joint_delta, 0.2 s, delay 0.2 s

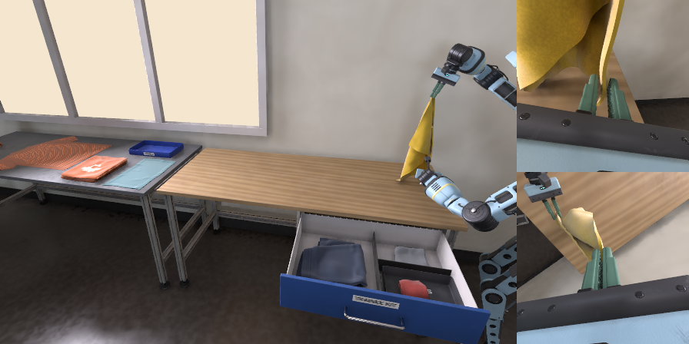R joints 140 27 -84 83 100 -103 -32, 514 -137 703, 33 0 -94, 94 1 33, 3. L joints 55 18 -57 89 95 -43 -58, 454 -101 298, 3 -95 -31, -100 -3 0, 15. Torso joints 473. Base. Camera 455 1591 1031, 49 -76 -44, -85 -53 -3

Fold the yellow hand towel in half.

R500500500500500500499498 L500500500500500500500485 B500500500
